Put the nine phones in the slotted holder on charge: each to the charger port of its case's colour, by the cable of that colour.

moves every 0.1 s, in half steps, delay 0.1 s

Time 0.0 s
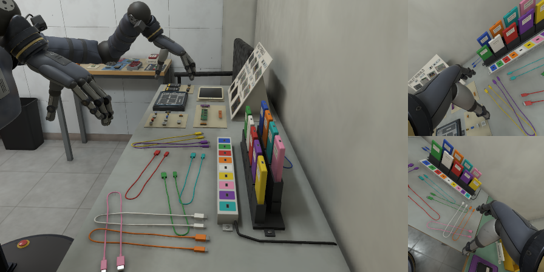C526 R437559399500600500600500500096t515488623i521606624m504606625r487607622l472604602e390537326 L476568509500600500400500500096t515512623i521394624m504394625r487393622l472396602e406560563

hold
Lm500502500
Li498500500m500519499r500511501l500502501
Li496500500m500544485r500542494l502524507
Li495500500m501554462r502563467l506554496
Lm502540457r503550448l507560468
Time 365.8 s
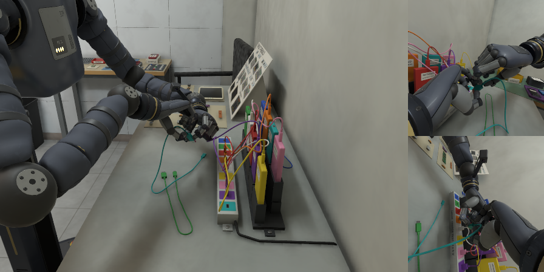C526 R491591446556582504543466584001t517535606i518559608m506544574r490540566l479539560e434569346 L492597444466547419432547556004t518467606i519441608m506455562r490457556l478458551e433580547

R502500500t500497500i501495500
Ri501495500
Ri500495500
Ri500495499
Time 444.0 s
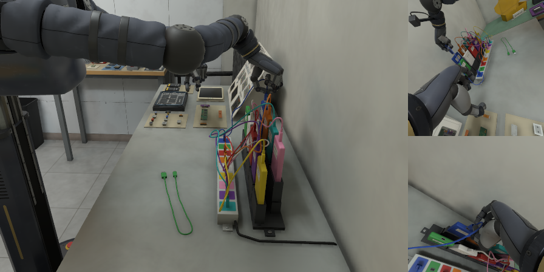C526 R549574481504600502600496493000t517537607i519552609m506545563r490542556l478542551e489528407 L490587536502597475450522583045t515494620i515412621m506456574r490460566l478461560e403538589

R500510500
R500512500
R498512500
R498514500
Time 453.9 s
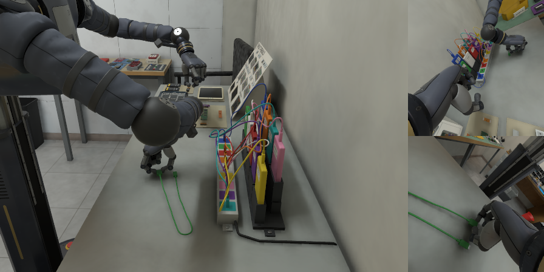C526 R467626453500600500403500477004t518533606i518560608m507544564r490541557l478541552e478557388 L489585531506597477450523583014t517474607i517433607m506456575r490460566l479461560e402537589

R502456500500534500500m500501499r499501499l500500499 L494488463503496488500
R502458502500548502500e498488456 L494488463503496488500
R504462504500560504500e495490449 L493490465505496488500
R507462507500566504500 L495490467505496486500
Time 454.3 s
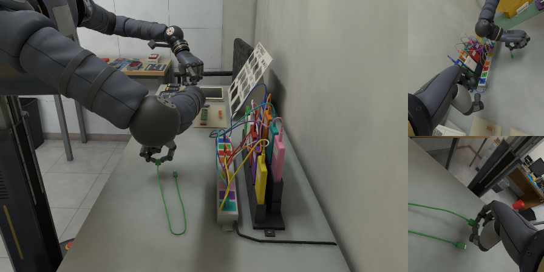C526 R467617453499600500400499505004t518533606i518560608m507545563r490542556l478542551e478554379 L488583523515597480449525583014t517474607i517433607m506456575r490460566l479461560e401534590

R509464509499570506500 L495490467505496486500
R511466513501570508500 L493490465505496486500
R513470515501568510500 L493490465503496486500
R516472518503568512500 L493490467503496486500
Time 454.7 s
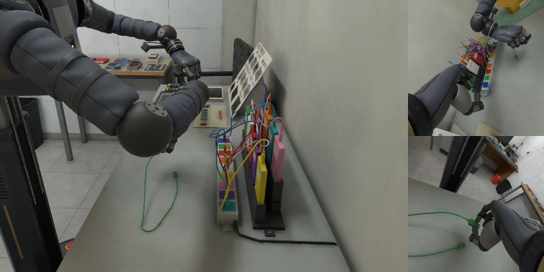C526 R469609455494600501416495553004t518533606i518560608m507545563r490542556l478542551e474555368 L487581516525596485449526582014t517474607i517433607m506456575r490460566l479461560e400534590

R518476520503568514500 L495490467505496486500
R520480522504568518500e479502466 L495490465506496484500e504510496
R524484524506566521500e481502470 L495490465506496484500
R524486526508564523500 L499492468506498484500
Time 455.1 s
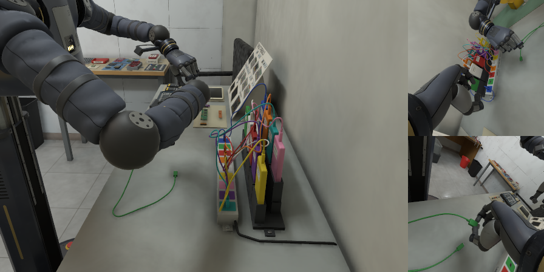C526 R473604460484598509453485587004t518533606i518560608m507545563r490542556l478542551e470555361 L487578509536593489450529582014t517474607i517433607m506456575r490460566l479461560e401536589

R525488529511562527500 L505494468505496486500
R527490529513560531500 L511494469505496486500
R529492529517558536500 L515496469505496486500
R531492531522554538500 L515498467503496486500
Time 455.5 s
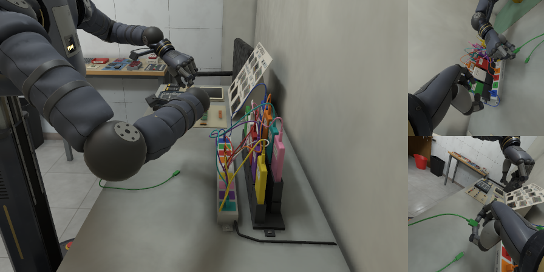C526 R478601467472592526500473596004t518533606i518560608m507545563r490542556l478542551e464560358 L488577503545589494451531581014t517474607i517433607m506456575r490460566l479461560e404547585

R531492533528548541500 L511500467503496488500
R533492535532542541500 L505502464505498490500
R535492538538536544500 L500504464505498490500
R536494540542530544500 L495508465503498490500
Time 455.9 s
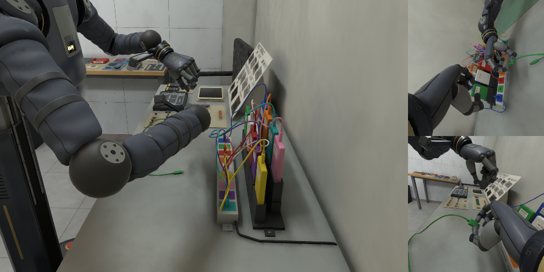C526 R484599475459573556541460582004t518533606i518560608m507545563r490542556l478542551e456570360 L491577496553585497452533581014t517474607i517433607m506456575r490460566l479461560e407559579

R534494540540520538500 L493510469503498492500
R530494539535514530500 L492510475503498494500
R523494532528508523500 L494508481500498496500
R516496524519504514500 L497506488500500496500
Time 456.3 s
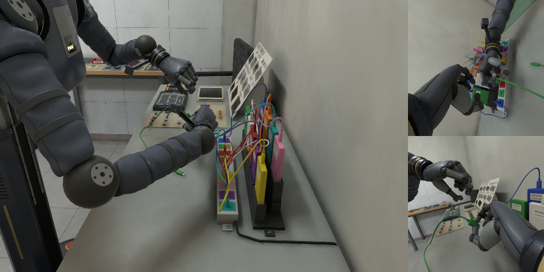C526 R491596484453542578563454563004t518533606i518560608m507545563r490542556l478542551e449582373 L489579490557582500452534581014t517474607i517433607m506456575r490460566l479461560e407566573

R509498511509502507500 L501502494
R504498504504502502500
hold
hold
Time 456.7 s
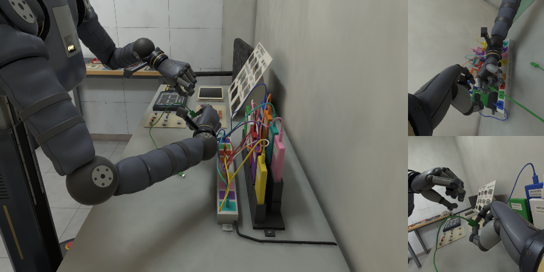C526 R493595487453534581566453558004t518533606i518560608m507545563r490542556l478542551e448583376 L490579489558581500453534581014t517474607i517433607m506456575r490460566l479461560e407567572

hold
hold
hold
hold
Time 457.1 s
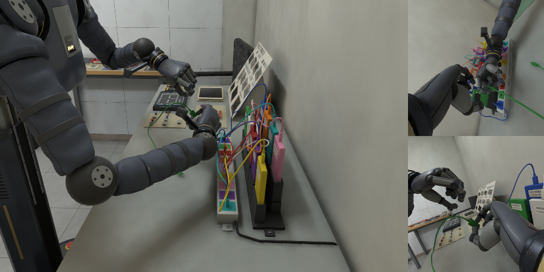C526 R493595487453534581566453558004t518533606i518560608m507545563r490542556l478542551e448583376 L490579489558581500453534581014t517474607i517433607m506456575r490460566l479461560e407567572

hold
Rt500517490i504482487r500501499
hold
hold
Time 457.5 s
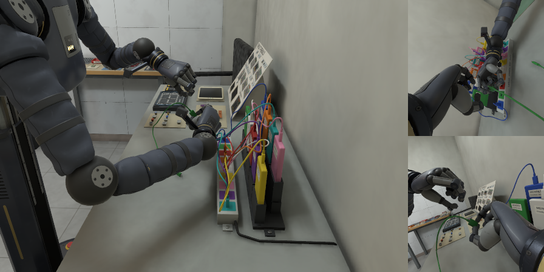C526 R493595487453534581566453558004t517533606i518560608m507545563r490542556l478542551e448583376 L490579489558581500453534581014t517474607i517433607m506456575r490460566l479461560e407567572

hold
hold
L510508497502498500500t501496500i500503501
L521516494504498498500t500495500i500505501
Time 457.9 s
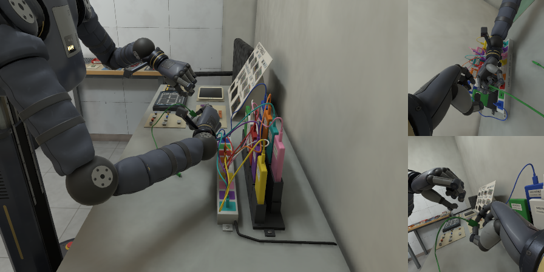C526 R493595487453534581566453558004t517533606i518560608m507545563r490543556l478542551e448583376 L490580488558581500452534581013t517473607i517433608m506456575r490460566l479461560e407568572

L525524488506500497500t500495500
L521530486506500497500
L507536487506498497500t500500499i500501499
L491536487t501499498i501506497m500500499r500500499l500500499
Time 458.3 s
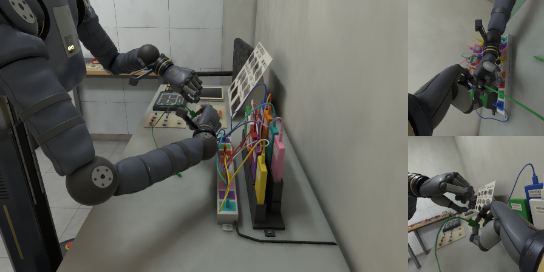C526 R493595487453534581566453558004t517533606i518560608m507545563r490543556l478542551e448583376 L494586486560580505452531582007t517468607i518437608m506456575r490460566l479461560e409573567

L483528490t501500500i500501500m500500499r499500500l499500500
L482518494t501497499i501505499m500500499r500500499l500500499
Lt500500501i500498501m500500501r500500501l500500501
Lm500500501
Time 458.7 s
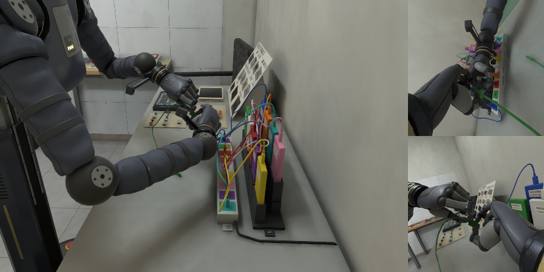C526 R493595487453534581566453558004t517533606i518560608m507545563r490543556l478542551e448583376 L491590485560580505452531582003t518467606i519441607m506457574r490460566l479461559e405575565

hold
L500500500
Lt500496500i500504500
Lt500495500i500505500
L498502500i500505500
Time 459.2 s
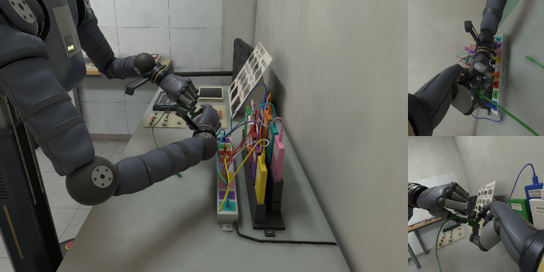C526 R493595487453534581566453558004t517533606i518560608m507545563r490543556l478542551e448583376 L491590485560580505452531582002t518466606i518440608m506456574r490460567l479461560e405575565

Lt500499500i501505500
Lt500503500i501505500
Li501505500
Lt500497498i500504498r500500499l500500499
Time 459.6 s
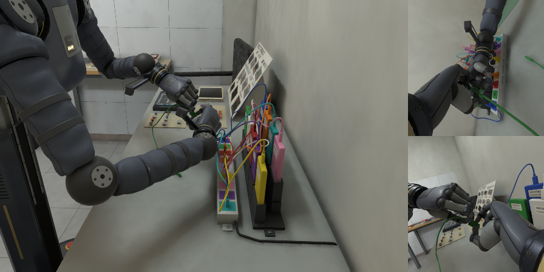C526 R493595487453534581566453558004t517533606i518560608m507545563r490543556l478542551e448583376 L491590485560580505452531582000t518465607i519446608m506456574r490460567l479461560e405575565

Rt501517491 Lt501486492i502511491m500500497r500500497l500500498
R500500498 Lt503477486i504519485l501500497
L500500500t503476484i505521482m500500497r500500497
L500500500m500500497r500500497l501499497
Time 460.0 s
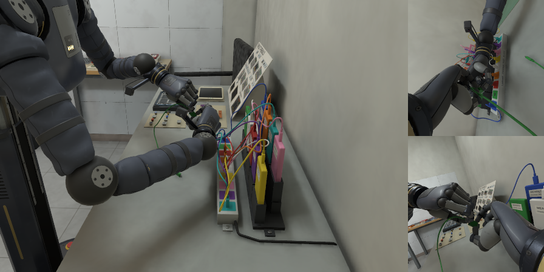C526 R493595487453534581566453558004t517533606i519560608m507545563r490543556l478542551e448583376 L491590485560580505452531582000t518463606i519447608m506456572r490460564l479461558e405575565

Li505522481m500500497r500500497
Lt504476483m500500497r500500497l500500498
Li506523481m500500497r500500497l500500498
hold
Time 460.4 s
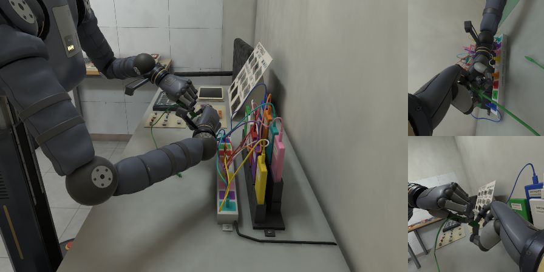C526 R493595487453534581566453558004t517533606i519560608m507545563r490543556l478542551e448583376 L491590485560580505452531582000t517462606i519447608m506456568r490460560l479460555e405575565

Lm500500497r500499497l500499498
Rt501514493i503484489
Rt500506497i501493496 Lm500500497l500499498
R498498500t500499500i500501500
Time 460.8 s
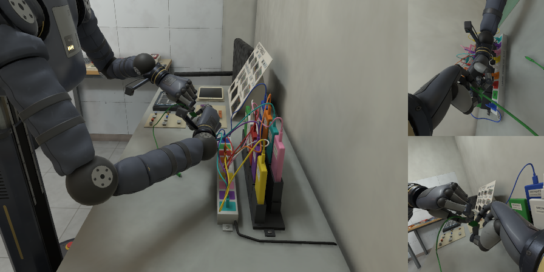C526 R493595487453534581566453558004t517533606i518560608m507545563r490543556l478542551e448583376 L491590484560580505452531582000t517462606i519447609m507456564r490459557l478459552e405575565

R500498496t500498500i500502500 Li506524480m500499498r499499499l500499499
R505498492t500496500i500503500
R518498480t500495501i500504500e511490489
R529496467t500491500i499510499m500499504r500499504l500499503 Lt504475482r500498499
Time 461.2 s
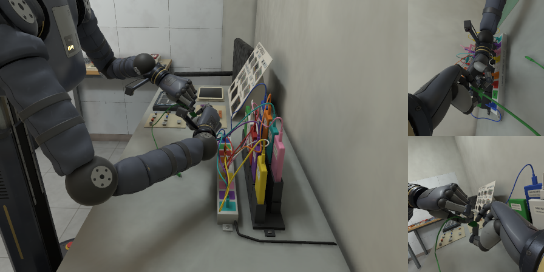C526 R494595486453534581566453558008t517530606i518562609m507545563r490543556l478542551e449582375 L491591485560580505452531582000t517462606i519447609m507455563r490458556l478458551e405575565

R538492456t498486503i497517501m500499506 L512510499498498502500
R541490448t497483511i497519512m500500506r500498507l501498506 L528522501495494506500
R546490442492498495500t498486512i499512511m500500506r500499504 L538526502491480513500
R546486440483496488500i500508508m500500505r500500504l500500503 L540526500484466521500
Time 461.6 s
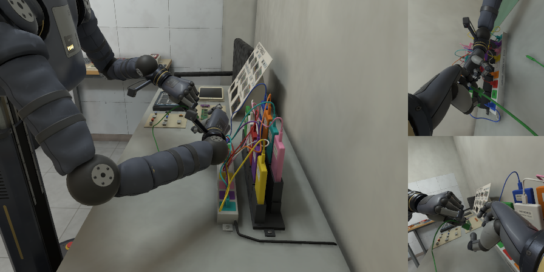C526 R503593474453536580565453560038t514511617i515584619m507544570r490541562l478539557e452579371 L496594485556583506445531578000t517462606i519447609m507455562r490457556l478458551e407577562

R535484427474496479500i500503502m500499504r500500502l500500502 L538524500479456526500
R520484416464494474500t500498501r500500502e524436422 L538522502477452530500
R505482410459494472500t501498501r500500502e516426413 L538520500477450530500
R494482413457494470500l501500501e506424414 L538520500477450530500
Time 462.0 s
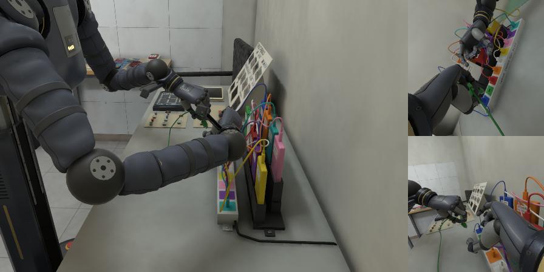C526 R508591459457558569557458571043t514507620i515587621m507543574r490541565l478539558e457566356 L503599485538592507420528553000t517462606i519447609m507455562r490457556l478458551e411587546

R484486418457492468500r500499501e498426421 L540520502475450530500
R480488420457492468500 L542518502475450530500
R479488422455492469500 L540518502479456526500
R478488419455492469500 L538518500486466521500e542498460
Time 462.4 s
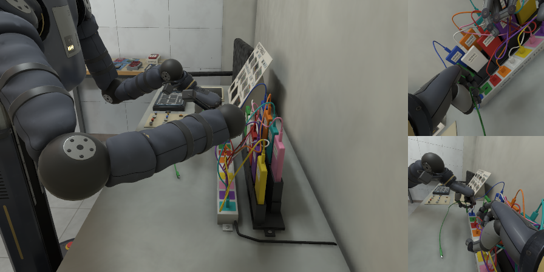C526 R506589440472585544545471585044t515506620i515587621m507543574r490540566l479539559e455551340 L511604485515599499402515516000t517462606i519447609m507455562r490457556l478458551e419591530

R478488417457492470500 L536520500491480513500e541488492
R476490415459492470500 L534522501e532488505
R477492421464494474500 L526520501500498500500e516494502
R479492428470496481500 L516516500
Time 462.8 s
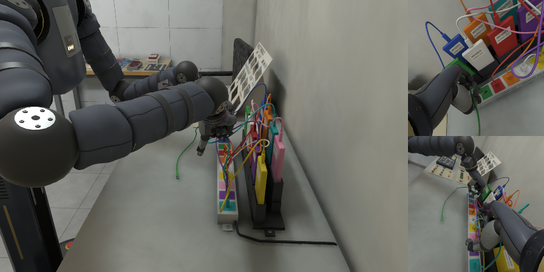C526 R502588422491599514536490593044t515506620i515587621m507543574r490540566l479539559e448538330 L518609485507600495400507503000t517462606i519447609m507455562r490457556l478458551e426589529

R486494442479496486500 L508510499
R490498459487498493500 L506506501
R494498479494498497500
R499498494
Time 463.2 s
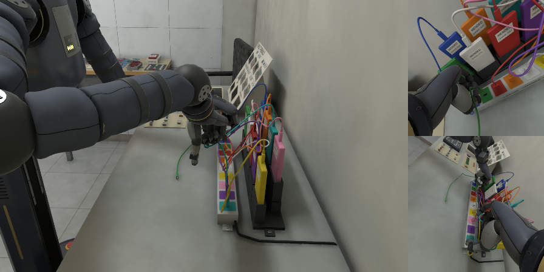C526 R499587410500600500534500594044t515506620i515587621m507543574r490540566l479539559e443533325 L520610485507600495400507503000t517462606i519447609m507455562r490457556l478458551e426589528

R500500500500500500500 L500500500
hold
hold
hold
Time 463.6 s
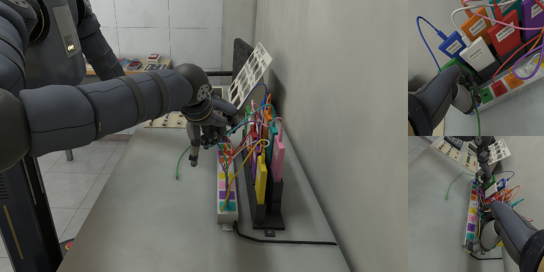C526 R499587410500600500533500594044t515506620i515587621m507543574r490540566l479539559e443533325 L520611485507600495400508503000t517462606i519447609m507455562r490457556l478458551e426589528

R500500500
hold
hold
hold
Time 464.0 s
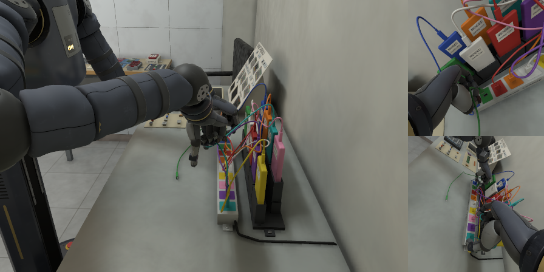C526 R499587410500600500533500594044t515506620i515587621m507543574r490540566l479539559e443533325 L520611485507600495400508503000t517462606i519447609m507455562r490457556l478458551e426589528

hold
L498508500500502504500
L496516502501506508500
L498516502
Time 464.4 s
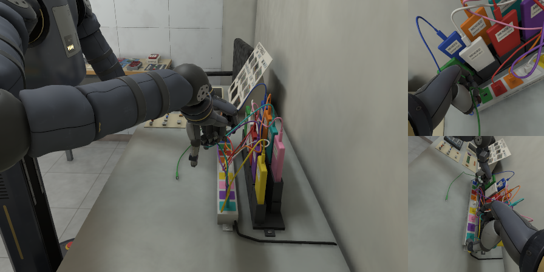C526 R499587410500600500533500594044t515506620i515587621m507543574r490540566l479539559e443533325 L519612485505600495400506504000t517462606i519447609m507455562r490457556l478458551e427589528

L498512500
L498510500500500502500
L500510500
L500512500
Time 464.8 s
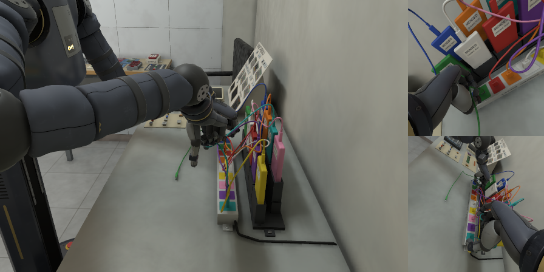C526 R499587410500600500533500594044t515506620i515587621m507543574r490540566l479539559e443533325 L519614485503600495400503506000t517462606i519447609m507455562r490457556l478458551e427589528

L498512500
L498512502
L498512502
hold
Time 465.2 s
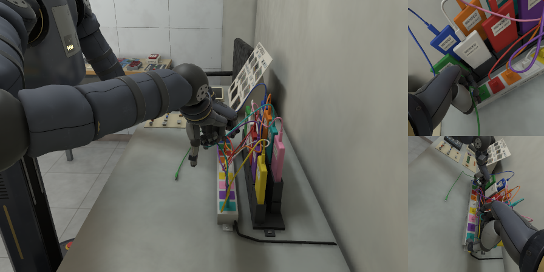C526 R499587410500600500533500594044t515506620i515587621m507543574r490540566l479539559e443533325 L519615485503600495400504506000t517462606i519447609m507455562r490457556l478458551e426589528

hold
L496514500
L496520500
L496524502
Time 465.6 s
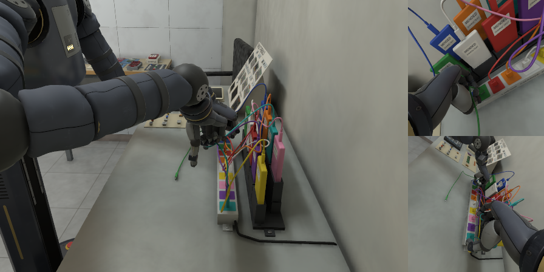C526 R499587410500600500533500594044t515506620i515587621m507543574r490540566l479539559e443533325 L519615485504600495400504506000t517462606i519447609m507455562r490457556l478458551e426589528

L496526502
L496530502
L496530502
L494526499
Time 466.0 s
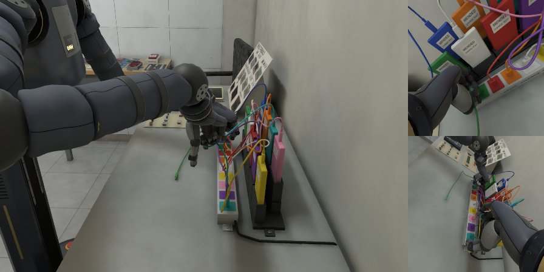C526 R499587410500600500533500594044t515506620i515587621m507543574r490540566l479539559e443533325 L519617485504600495400505506000t517462606i519447608m507455562r490457556l478458551e425589528

hold
hold
R498498500 L496522500t504478485i505522483m500500501r500501501
R490494501 L496518500t502488493i503511492m500501505r500502503l501501503
R478490502 Lt501501499i500497498m500502508r500502508l501502507
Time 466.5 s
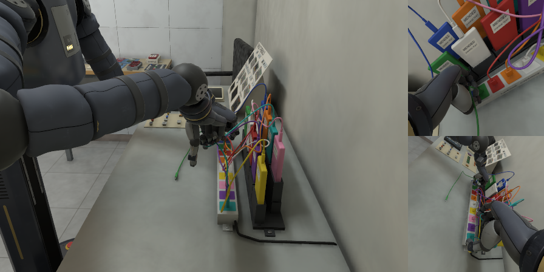C526 R498586410500600500533500594044t515506620i515587621m507543574r490540566l479539559e442533325 L519617485504600495400505506000t517462606i519447608m507455563r490457556l478458551e425589528

R470488501 Lt500506502i499492500m500501506r500501505l500502505
R462488502 L496510500t500507502i499491501
R458488502 L496504500t500508503i498491502m500500502r500500502l500500502
R460492502 L498492502i499497501m500500502
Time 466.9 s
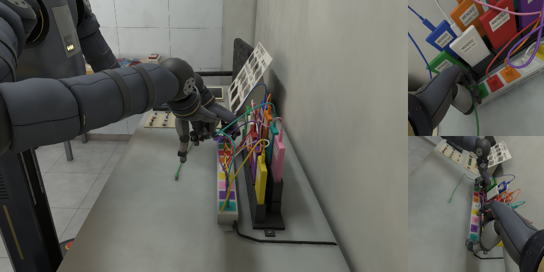C526 R491584410500600500533500594044t515506620i515587621m507543574r490540566l479539559e438530322 L518618485503600495400503506004t517466605i518439608m507457570r490459562l478461557e425590528

R468494501 L500476504t500501500i500501500m500500504r500500502
R480498500 L497462508t500499500r500500502l501500501
L493454511t500498500
R500500500 L486448517r500501501
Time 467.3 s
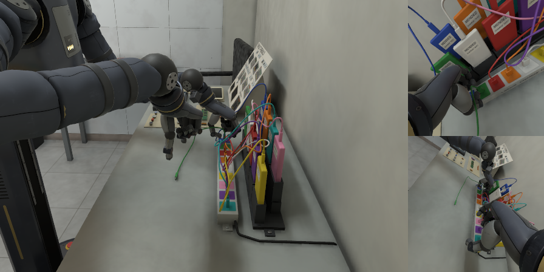C526 R485583410500600500533500594044t515506620i515587621m507543574r490540566l479539559e435528321 L518612486503600495400503506007t517469606i518438608m507457574r490459565l479461559e426589530

L480446520500502500500r500501501
L466454519500514500500
L454466514500528500500
L453476507502546500500
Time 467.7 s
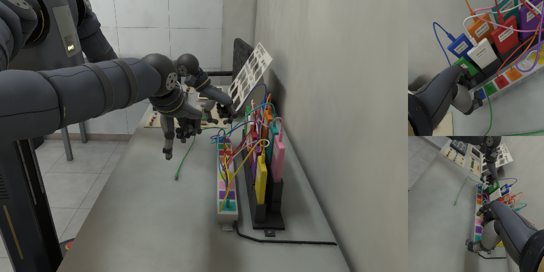C526 R485583410500600500533500594044t515506620i515587621m507543574r490540566l479539559e435528321 L512602490503600495401504513005t517468607i518438608m507457574r490460566l479461559e424587536

L459482504502560498500
L466484499500566498500
L468488495500568498500
L469490489500568498500
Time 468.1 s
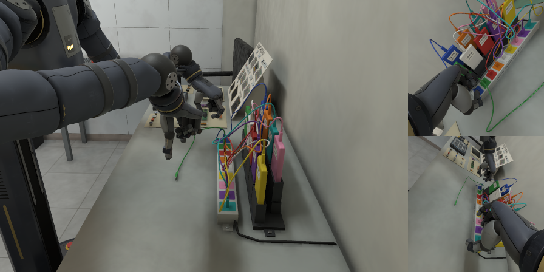C526 R485583410500600500533500594044t515506620i515587621m507543574r490540566l479539559e435528321 L504598490502600496415504553005t517468607i518438608m507457574r490460566l479461559e423582549

L471492487500566498500
L473494483500566498500
L476494482498566498500
L478496480498566496500
